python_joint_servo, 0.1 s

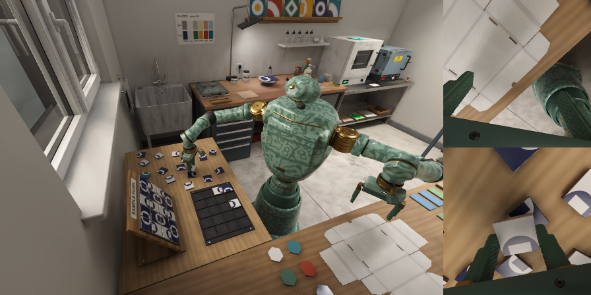R joints 65 61 -53 91 114 -118 -52, 503 -410 53, 0 0 -100, 90 44 0, 49. L joints 95 89 -62 121 159 -143 91, 346 425 230, 0 0 -100, 0 -100 0, 110. Torso joints 292. Base. Camera 1080 282 847, -63 -51 -59, -64 77 2
right.servo_j([1.135, 1.063, -0.934, 1.593, 1.992, -2.066, -0.899])
right.gripper.move(0.049)
left.servo_j([1.662, 1.553, -1.088, 2.119, 2.775, -2.496, 1.582])
left.gripper.move(0.110)
torso.move(0.292)
base.move(0.000, 0.000, 0.000)

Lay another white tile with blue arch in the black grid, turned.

right.servo_j([1.171, 0.956, -0.961, 1.600, 1.986, -2.107, -0.924])
right.gripper.move(0.039)
left.servo_j([1.662, 1.554, -1.088, 2.119, 2.774, -2.495, 1.580])
